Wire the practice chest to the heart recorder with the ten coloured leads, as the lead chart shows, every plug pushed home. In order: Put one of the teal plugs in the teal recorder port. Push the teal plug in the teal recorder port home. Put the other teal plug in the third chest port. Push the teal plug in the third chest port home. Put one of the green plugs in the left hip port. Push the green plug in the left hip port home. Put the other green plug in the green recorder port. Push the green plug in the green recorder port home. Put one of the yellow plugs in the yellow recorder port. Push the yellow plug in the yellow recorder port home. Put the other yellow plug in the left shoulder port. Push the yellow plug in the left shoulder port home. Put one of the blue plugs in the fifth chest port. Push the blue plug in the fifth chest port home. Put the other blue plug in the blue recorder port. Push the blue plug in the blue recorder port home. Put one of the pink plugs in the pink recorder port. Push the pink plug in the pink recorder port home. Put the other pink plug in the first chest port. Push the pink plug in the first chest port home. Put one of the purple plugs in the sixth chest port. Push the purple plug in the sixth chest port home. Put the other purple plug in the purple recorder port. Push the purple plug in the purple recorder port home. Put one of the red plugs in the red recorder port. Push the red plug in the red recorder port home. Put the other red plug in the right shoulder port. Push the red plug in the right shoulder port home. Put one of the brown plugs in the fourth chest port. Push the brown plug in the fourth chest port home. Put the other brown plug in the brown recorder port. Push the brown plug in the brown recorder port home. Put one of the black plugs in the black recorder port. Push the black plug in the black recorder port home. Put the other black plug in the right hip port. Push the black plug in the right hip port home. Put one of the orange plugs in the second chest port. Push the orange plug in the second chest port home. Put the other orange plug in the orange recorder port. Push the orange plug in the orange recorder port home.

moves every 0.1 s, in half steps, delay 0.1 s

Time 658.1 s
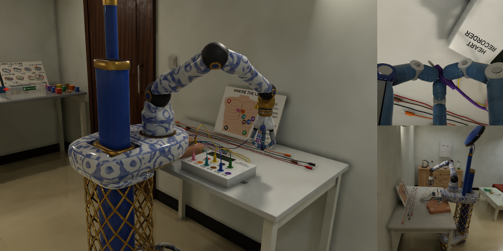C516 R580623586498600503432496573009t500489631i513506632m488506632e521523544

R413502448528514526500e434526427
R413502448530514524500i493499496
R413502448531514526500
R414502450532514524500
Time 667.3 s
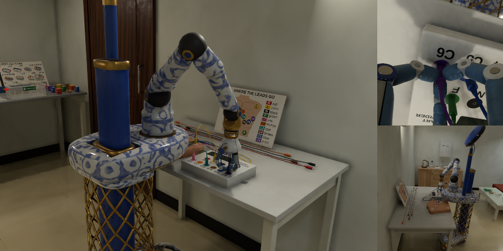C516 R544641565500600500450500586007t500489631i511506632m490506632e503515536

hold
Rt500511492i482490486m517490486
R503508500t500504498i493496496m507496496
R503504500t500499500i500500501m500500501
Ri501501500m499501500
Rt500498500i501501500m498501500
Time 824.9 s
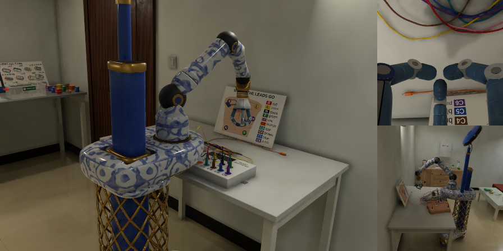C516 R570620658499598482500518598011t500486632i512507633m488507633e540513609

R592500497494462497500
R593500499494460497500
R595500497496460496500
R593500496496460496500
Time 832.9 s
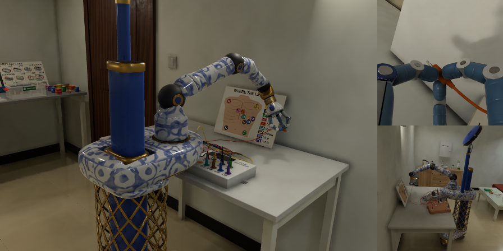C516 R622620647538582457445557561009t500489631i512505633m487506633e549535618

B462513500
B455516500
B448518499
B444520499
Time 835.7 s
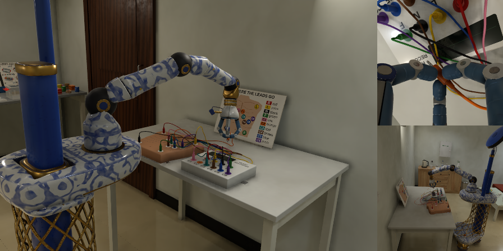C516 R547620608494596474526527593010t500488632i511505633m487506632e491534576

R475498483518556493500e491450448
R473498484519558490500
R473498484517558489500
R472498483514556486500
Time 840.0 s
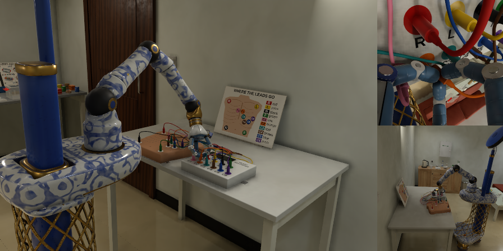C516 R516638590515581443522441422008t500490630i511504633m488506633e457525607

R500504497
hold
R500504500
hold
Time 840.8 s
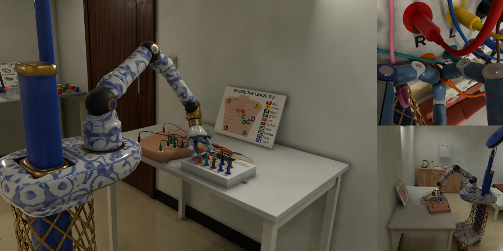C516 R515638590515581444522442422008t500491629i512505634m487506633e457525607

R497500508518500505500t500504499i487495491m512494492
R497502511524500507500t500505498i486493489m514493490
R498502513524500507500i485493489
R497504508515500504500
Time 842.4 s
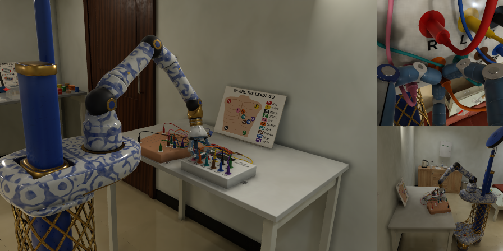C516 R515640593511590459524457413006t500493629i511505634m487505633e461519601

R499506499
hold
R500506500
hold
hold
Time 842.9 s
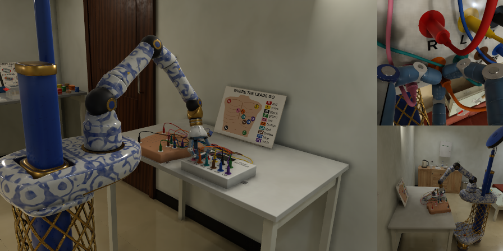C516 R514640593511590459524457413006t500493629i511505634m487505633e461519601

R499504499
R499500499
Rt500501500i489495492m511496492
R500500500t500494502i497500496m503500496
Rt500490504i503503499m498504499
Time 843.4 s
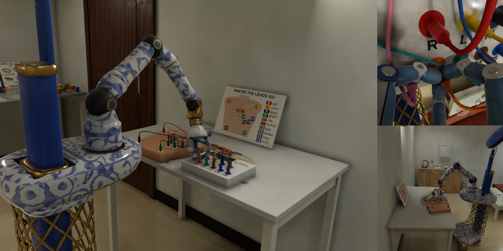C516 R514640593511590459524457413006t500493629i511505634m488505634e460519601

Rt500490504i504504499m497505500
Rt500492503i504505500m497505501
Rt500494501m498502500
Ri501501500
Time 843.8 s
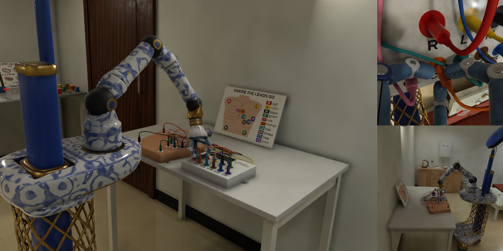C516 R514640593511591459524457413018t500483633i515508632m485509633e461519601

Rt500498500
hold
R500498500503500500500t500501500
R500498497515500504500
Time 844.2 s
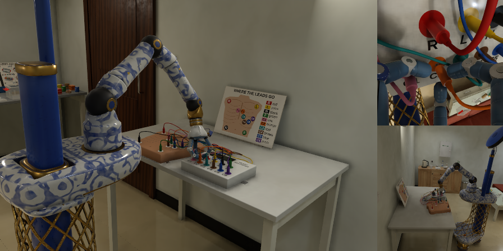C516 R514640593511591459524458413022t500479633i516509632m484509632e461519601

R500500494530500508500t500501500
R502500493535500510500t500501500
R502498493538500510500t500502500
R502498493539500512500
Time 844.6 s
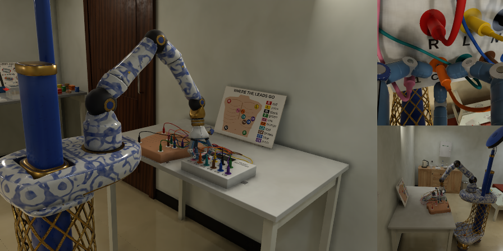C516 R514640593506598479526478406021t500481633i516509632m484509632e466513591

R502498493537500512500i499500500
R501498496524500507500
hold
hold
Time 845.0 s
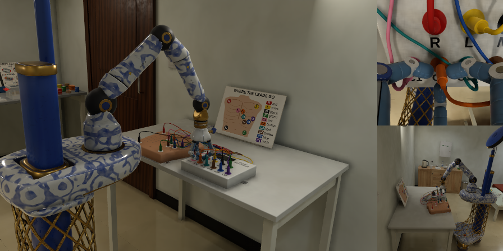C516 R514640592500600499527499404020t500482633i515509632m484509632e474509575

hold
hold
hold
Ri500500501
Rt500499500i501500501
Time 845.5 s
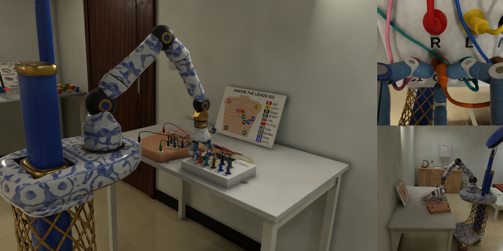C516 R514640592500600500526500404020t500482633i515509633m484509632e474509574

R500498500
R500496503t500504500i497498500m503498500
Rt500505500i495498500m504497500
Rt500505499i497499499
Rt500505499i500500499m504497500
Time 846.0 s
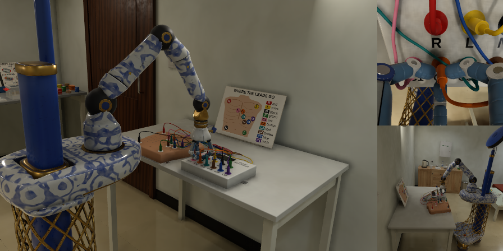C516 R514639593500600500527500404014t500486633i513507633m487508633e474509574

Rt500504500m504498500
Rt500504500m504498500
Rt500501499i497498498m502499498
Rt500507494i487493491m511493491
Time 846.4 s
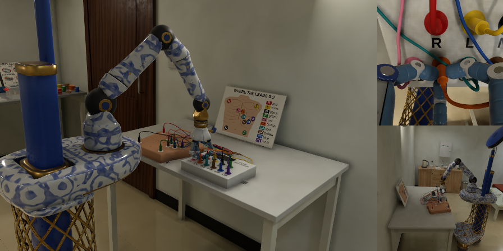C516 R514639593500600500527500404010t500490633i514508633m490506633e474509574

Rt500513490i479488484m519489483
Rt500516487i477487479m522488479
Ri477487480
hold
R500500500
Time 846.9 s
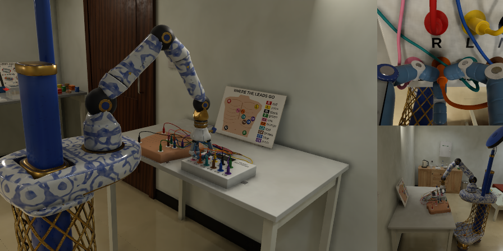C516 R514639593500600500527500404007t500490632i512507632m491505632e474509574

R500506500t500513491i482490486m517490485
R500510500t500512492i483490487m516491487
R500514500t500513490i481490485m518490484
R500516500t500515489i479488482m520489482
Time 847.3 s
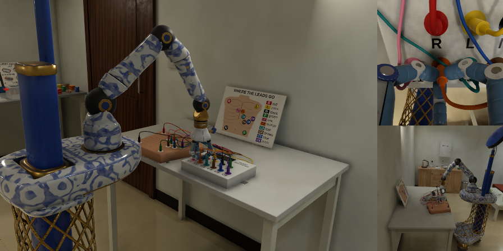C516 R514640593500600500526500404007t500490632i512507632m490505632e474509574

R500518500t500516487i477487480m522488479
R500520500
hold
hold
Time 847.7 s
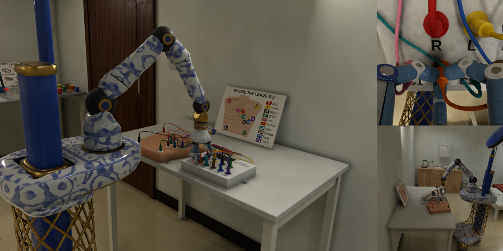C516 R514641593500600500526500404007t500490632i512507632m490505632e475510575

hold
Rt500515488i478488481m521488480
R501508499t500508493i485492488m513493488
R501504499t500497499i497499497m501500497
Rt500490501i505503500m493505500
Rt500490502i506504501m492506501
Rt500491502i506505502m492506502
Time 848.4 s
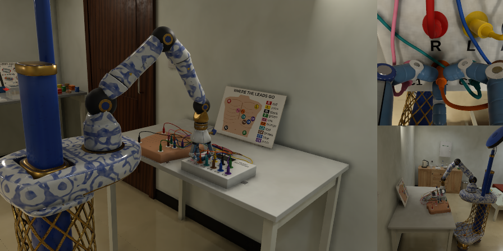C516 R515642593500600500526500404011t500487631i513506631m489505631e475510575

Rt500497500i505504502m496502501
hold
Rt500501500m501500500
Ri501501501m501500500
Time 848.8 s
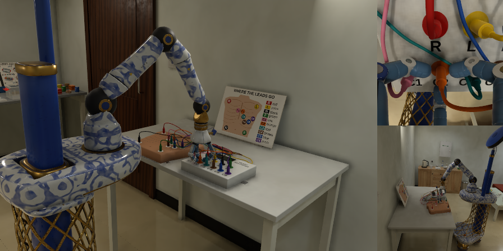C516 R515642593500600500527500404026t500479632i519511633m482510632e475510575

R499494499
R499476499i500500501
R500456500i499500500e480472483
R500434500e469462477
R500420500t500496500i503502500m496502500e459458475
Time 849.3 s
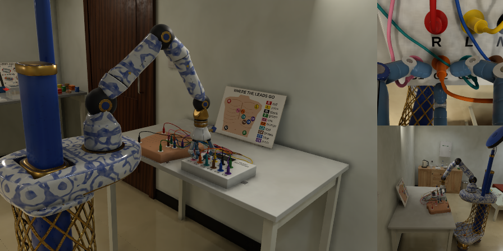C516 R514637593500600500527500404026t500480633i519511634m483510632e473507573

R499414501t500492500i507504499m493504500
R500414500i505503499
R500424500
R500436500
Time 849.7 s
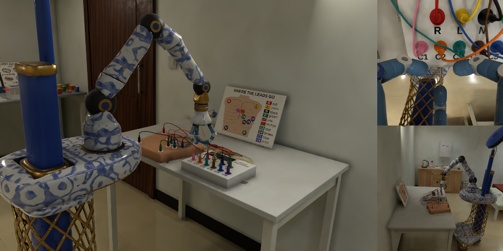C516 R514619593500600500527500404038t500473633i524514633m478513632e463498567

R500450500
R500466500
R500484500
hold
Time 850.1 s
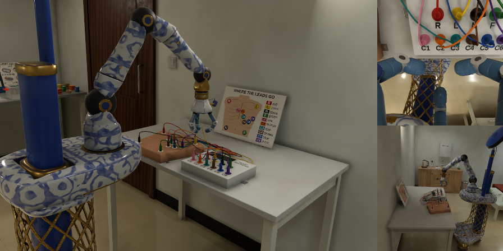C516 R514608593500600500527500404040t500472633i524514632m476514632e457494565

hold
hold
hold
hold
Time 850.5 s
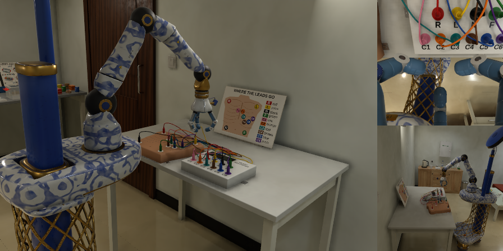C516 R514607593500600500527500404040t500472633i524514632m476514632e457494564

hold
hold
hold
hold
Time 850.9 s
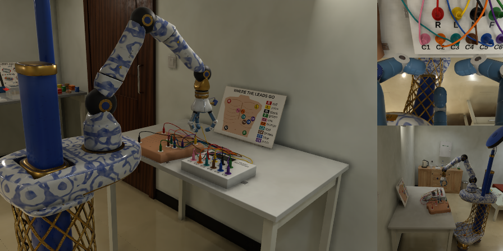C516 R514607593500600500527500404040t500472633i524514632m476514632e457494565

done
